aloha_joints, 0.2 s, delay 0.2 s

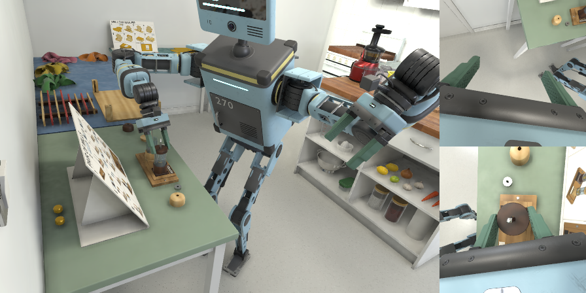R joints 118 42 -96 113 -87 56 -10, 473 -69 123, 8 48 -87, 99 -17 0, 51. L joints 117 67 -40 69 95 -115 -40, 497 527 389, 33 -39 -86, -76 -65 0, 110. Torso joints 402. Base. Camera 1127 622 678, -73 -48 -49, -60 80 11
[2.044, 1.170, -0.698, 1.208, 1.665, -2.013, -0.704, 1.00, 2.060, 0.727, -1.681, 1.981, -1.510, 0.970, -0.176, 0.47, 0.402, 0.000, 0.000, 0.000]

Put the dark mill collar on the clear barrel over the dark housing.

[2.044, 1.170, -0.698, 1.208, 1.665, -2.013, -0.703, 1.00, 2.055, 0.725, -1.684, 1.980, -1.518, 0.966, -0.174, 0.60, 0.402, 0.000, 0.000, 0.000]
